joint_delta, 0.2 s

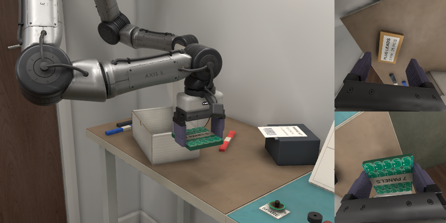R joints -2 33 -15 108 31 -95 87, 368 -323 130, 1 0 -100, -91 -42 -1, 86. L joints 7 28 -38 101 27 -89 47, 366 205 77, 0 0 -100, 16 -99 0, 76. Torso joints 542. Base. Camera 277 -1170 480, 2 95 -32, 100 -2 0

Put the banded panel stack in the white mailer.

R462465474566451470565492 L497503500495499508496500 B500500500
